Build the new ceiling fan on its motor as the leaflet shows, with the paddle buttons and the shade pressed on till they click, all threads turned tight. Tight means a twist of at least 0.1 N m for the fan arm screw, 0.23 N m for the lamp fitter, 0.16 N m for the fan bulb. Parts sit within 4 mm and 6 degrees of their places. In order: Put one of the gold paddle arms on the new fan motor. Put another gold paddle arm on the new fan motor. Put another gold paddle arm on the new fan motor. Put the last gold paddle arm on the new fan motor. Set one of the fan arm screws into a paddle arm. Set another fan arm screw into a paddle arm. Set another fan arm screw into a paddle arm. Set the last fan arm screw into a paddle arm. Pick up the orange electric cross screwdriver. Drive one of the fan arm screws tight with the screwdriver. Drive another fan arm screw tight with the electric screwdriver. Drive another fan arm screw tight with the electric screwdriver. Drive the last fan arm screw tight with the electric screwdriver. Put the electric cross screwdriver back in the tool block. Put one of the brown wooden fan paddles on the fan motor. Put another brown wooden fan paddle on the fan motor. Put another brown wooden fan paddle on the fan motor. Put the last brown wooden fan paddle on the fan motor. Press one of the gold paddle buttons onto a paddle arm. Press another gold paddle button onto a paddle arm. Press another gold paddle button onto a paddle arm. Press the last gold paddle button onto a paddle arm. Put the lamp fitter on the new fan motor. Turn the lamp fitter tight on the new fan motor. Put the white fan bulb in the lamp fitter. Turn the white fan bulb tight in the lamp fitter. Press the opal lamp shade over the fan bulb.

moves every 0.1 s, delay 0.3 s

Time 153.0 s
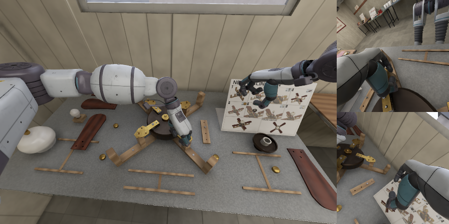C549 R585586344500600500462500592022t524528633i525587635m509554592e668532230 L512628321500600500435500576007t524461633i526422635m509446593e390555327

L498484498
L499490500
L500497500
hold
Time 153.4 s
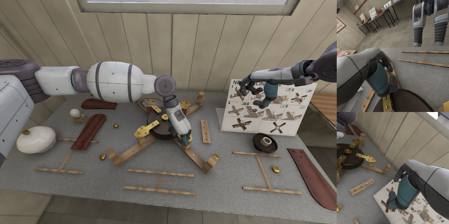C549 R585586344500600500462500592022t524528633i525587635m509554592e668532230 L511624320500600500435500576007t524461633i526422635m509446593e388552326

hold
L501489502500499500500
L505479505500497500500
L519483518499490499500e509490506
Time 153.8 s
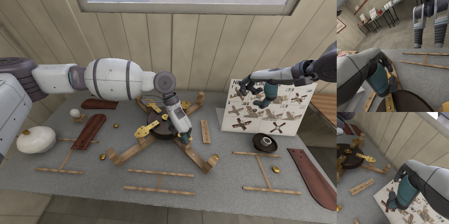C549 R585587344500600500462500592022t524528633i525587635m509554592e668532230 L511622319500600500435500576007t524461633i526422635m509446593e388551326

L533495530499482499500
L541507538499478499500
L543515540499477498500e525507511
L542521540500476497500e525508510
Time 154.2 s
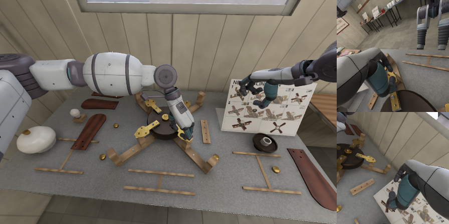C549 R586586344500600500462500592022t524528633i525587635m509554592e668532230 L515616323501600499430501571007t524461633i526422635m509446593e390548327

L540523539500477497500e526509509
L537530535501479497500
L534537532501481497500
L529540526501483498500
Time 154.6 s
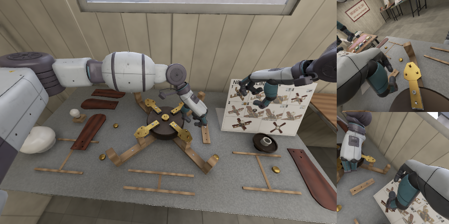C549 R585586344500600500462500592022t524528633i525587635m509554592e668532230 L532621339502600497410503544007t524461633i526422635m509446593e401550332

L524537522502486498500e521513504
L517528516502490498500
L511518510502494499500
L505509505501497499500
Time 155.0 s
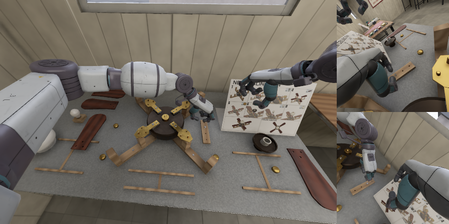C549 R585587344500600500462500592022t524528633i525587635m509554592e668532230 L546636353505600497402505517007t524461633i526422635m509446593e412557335

L502504501501499499500
hold
hold
hold
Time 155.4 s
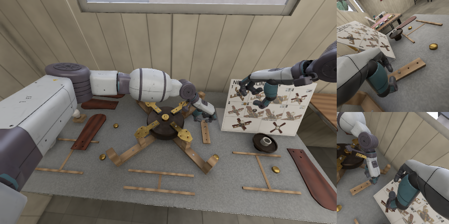C549 R585587344500600500462500592022t524528633i525587635m509554592e668532230 L552644358506600499400506507007t524461633i526422635m509446593e418561336

L505504492
L509509485
L509514486
L505516493e505506500
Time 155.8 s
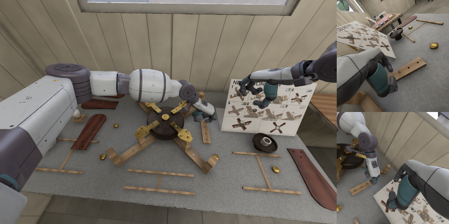C549 R585587344500600500462500592022t524528633i525587635m509554592e668532230 L552644358507600500400507507007t524461633i526422635m509446593e418561336

L501514497e503505500
L500509499e501505499
L500505500e500503499
hold
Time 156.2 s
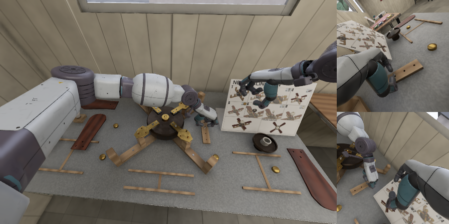C549 R585587344500600500462500592022t524528633i525587635m509554592e668532230 L555650353507600499400507507007t524461633i526422635m509446593e420563336

hold
L500500499
L499499499
L498499499
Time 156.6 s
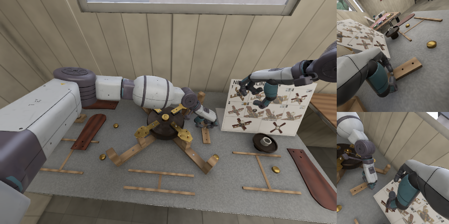C549 R586586344500600500462500592022t524528633i525587635m509554592e668532230 L555652353507600500400507507007t524461633i526422635m509446593e421564336

L498500498
hold
L500502500
hold
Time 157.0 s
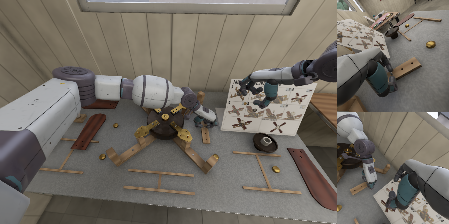C549 R585587344500600500462500592022t524528633i525587635m509554592e668532230 L554652353507600500400507507007t524461633i526422635m509446593e420564336

hold
L500500500
L501499501
L502499501
L502500501
L501501501
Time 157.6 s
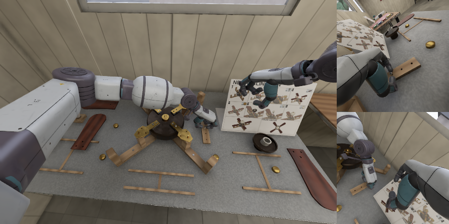C549 R585586344500600500462500592022t524528633i525587635m509554592e668532230 L554652353507600500400507507007t524461633i526423635m509446593e420564336

L501502500
L500502500
hold
hold
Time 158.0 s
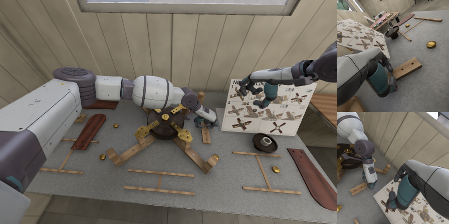C549 R585586344500600500462500592022t524528633i525587635m509554592e668532230 L555652353507600500400507507007t524461633i526423635m509446593e421564336

Lt500499501i500502500
Lt500496501i500505500
hold
Lt500496500i501505500
Lt500497500i501505500
Lt500501500i500501500
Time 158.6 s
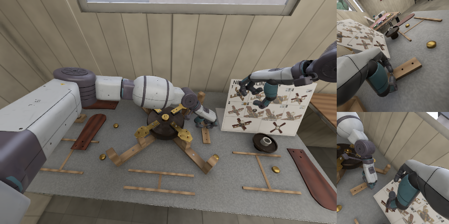C549 R586586344500600500462500592022t524528633i525587635m509554592e668532230 L555652353507600500400507507003t524459633i527426636m509446593e421564336

Li500500499m500500499
Lm500500497
L500500500t500499500i500502500
L500492500m500500497
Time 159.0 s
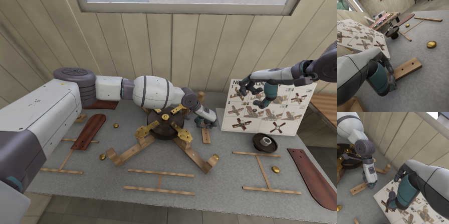C549 R585586344500600500462500592022t524528633i525587635m509554592e668532230 L555652353507600500400507507000t524457633i527429635m509446593e421564336

L499483500
L494471502500501500500e491482502
L486462504500503500500t500498499e484479500
L475457508500505500500e475480497
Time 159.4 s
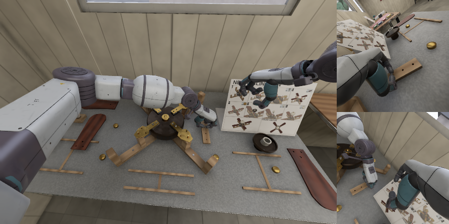C549 R585587344500600500462500592022t524528633i525587635m509554592e668532230 L555650353507600500400507507000t524457633i527429636m509446589e420564336

L467457510499507500500e470484494
L461459512499509500500e468487492
L458461514499510500500e469488491
L453470515499511500500e469493489
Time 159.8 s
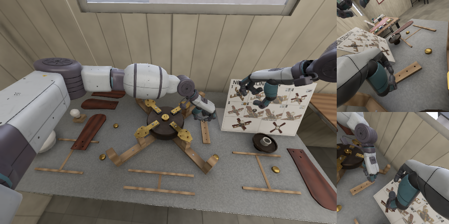C549 R585587344500600500462500592022t524528633i525587635m509554592e668532230 L547634355507600500401507512000t524457633i527429636m509446588e413556336

L450479515499512501500e471498488
L452491516499511501500e476502489
L458501514499510501500e482504491
L470510510499507501500e488505493
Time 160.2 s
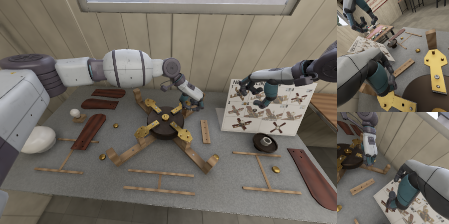C549 R585586344500600500462499592022t524528633i525587635m509554592e668532230 L529619361508600499404508527000t524457633i527429636m509446588e399551332

L483511506499504501500
L493509502
hold
hold
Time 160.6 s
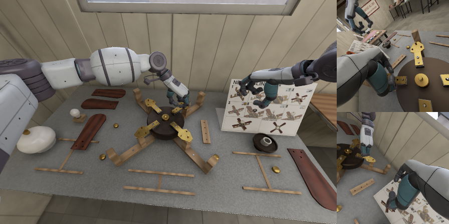C549 R586586344500600500462500592022t524528633i525587635m509554592e668532230 L513620366507600498408508539000t524457633i527429636m509446588e391553327

hold
hold
L500505500
L500510500
L500512500
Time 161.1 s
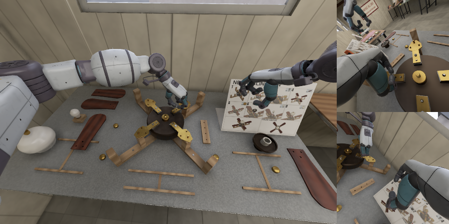C549 R585586344500600500462500592022t524528633i525587635m509554592e668532230 L512621366506600497408507539000t524457633i527429636m509446588e391554327

L500509500
L500505500
hold
hold
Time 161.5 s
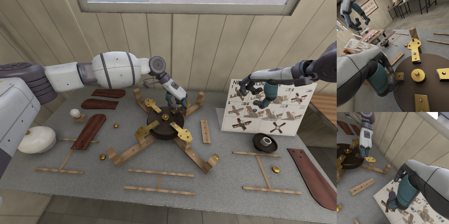C549 R585587344500600500462500592022t524528633i525587635m509554592e668532230 L512625366506600497408507539000t524457633i527429636m509446588e391555327

hold
Rt500500501i500502503m500500501
Rt500494509i500510512m499501514
Rt501480519i501526519m498518542
Rt500469517i506534514m499545555
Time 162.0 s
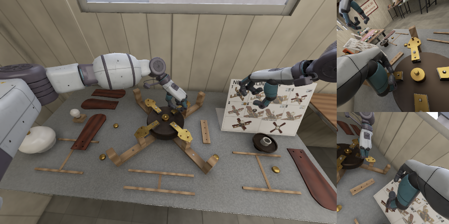C549 R585586344500600500462500592022t524528633i525587635m509554592e668532230 L512626366506600497408507539000t524457633i527429636m509446588e391556327

Rt498467508i507524506m501570542
Rt497479500i507510501m502549518
Ri504506499m502528502
Rt499496499m501512499
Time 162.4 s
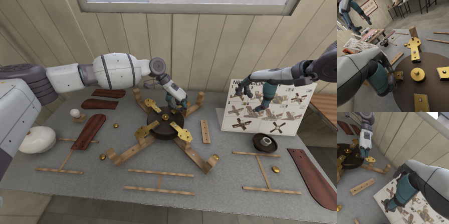C549 R585587344500600500462500592081t525502653i528621655m507585646e668532230 L512626366506600497408507539000t524457633i527429636m509446588e391556327

hold
Rm500504500
R502499502t500507501i500498500m500497500 Lt501499500
R510494508500502500500t500511501i500494500m500492500 Lt501500500i500501500
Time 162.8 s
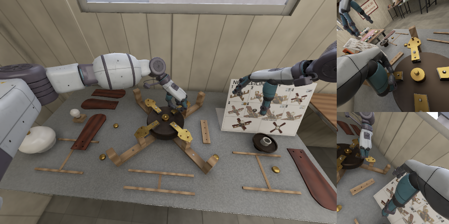C549 R585587344500600500462500592119t522486652i534628654m509628654e668532230 L512626366506600497408507539000t524457633i527429636m509446588e391556327

R520488516500503500500t499512501i500492500m500490500 Lt500501500i500499500
R532483525500505500500t499511500i500492499m500489500
R542482532500506500500t500510500i500492499m500490500 Lt500501500i500499500
R548487537500507500500t500510500i500491500m500489500 Lt500502500i500499500
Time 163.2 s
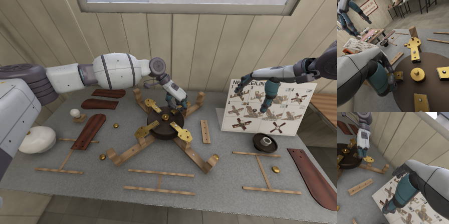C549 R588585346500600500463500593108t522495653i533622656m509624654e668532230 L512626366506600497408507539000t524457633i527429636m509446588e391556327

R550495538500508500500t500511500i500490500m500489500e497496513 L500498500t500504500i500496500
R550500539500508499500t500506500i500489500m500489500e496496515 L500490500i499495500
R551500539500508499500t500504500i500495500m500495500e495497518 L497478502t500501500i499495500m500500501
R550500539501508499500t500503500i500495500m500495500e494499521 L486467506m500500503
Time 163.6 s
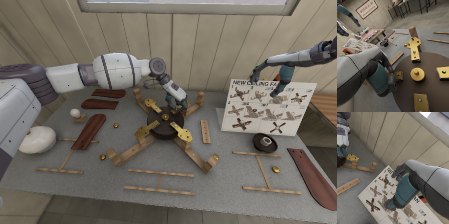C549 R606578360499600500472500596082t521508653i533611655m509610654e667531233 L512626366506600497408507539002t524459633i527428636m509446588e391556327

R551501539501508499500t500504500i500496500e493500523 L473464511500500501500i500499500m500500503
R550501539501508499500i500498500m500498500e492499525 L460466517501500501500m500500503e480482491
R550500539501508499500t501511499i500494500m500494499e490498528 L451468522501500501500e477482488
R550501539501508499500t500499500i500499500m500499500e488499531 L446471524500500502500e479484488
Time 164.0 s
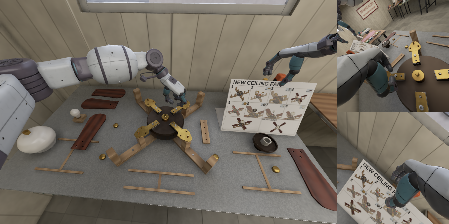C549 R628578377499600499483500599067t521514653i533602655m509601654e665529241 L508616368506600497408507539007t524461633i526422636m509446590e389552326

R550503539501508499500t500498500e485501534 L447472523500500502500e480485488
R550503540501508499500e482501538 L447471524500500502500e483486489
R549506538500508498500 L448472523500500503500e486487490
R541515534501507498500 L451473522501500503500e489488492
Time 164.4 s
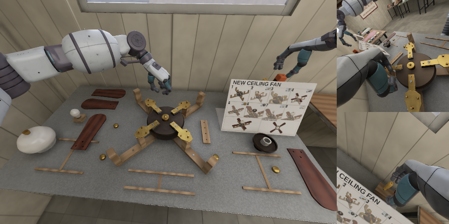C549 R650578394499600499494501600058t522519653i533598655m509597654e661529253 L487602377504600499408504539007t524461633i526422636m509446593e379545321

R530525527501505498500 L458477519e491489493
R519527518 L468484513500500502500
R509520511501502499500 L480489509
R503512504 L491495504
